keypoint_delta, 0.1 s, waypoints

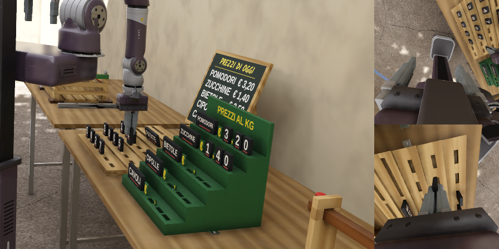R -151 422 1693, 0 100 2, -92 1 -39, 9. L -499 92 1838, 0 100 0, 93 0 -37, 94. Base. Camera 545, 2 22 98, 100 -9 0

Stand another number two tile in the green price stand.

R520476455491499494507499501 L500500500501500500501500500 B500500500
